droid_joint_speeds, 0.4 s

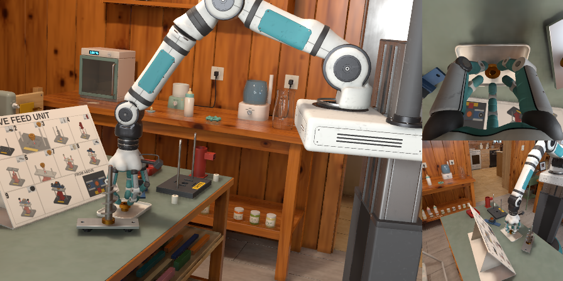R joints 5 60 88 0 32 -26, 630 -50 44, 0 0 -100, 93 36 0, 40, tips 0 -28 147, 26 -9 146, 17 23 147, -17 23 147, -26 -9 147. Torso joints 810. Camera 313 1421 565, 6 -97 -22, -99 -7 8

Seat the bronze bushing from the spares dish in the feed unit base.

[0.00, 0.07, -0.03, 0.02, -0.05, 0.00, 0.75, 0.000, 0.000, 0.000, 0.000, 0.000, 0.000, 0.000, 0.000, 0.000, 0.000, 0.000, 0.000, 0.000, 0.000, 0.000, 0.000]
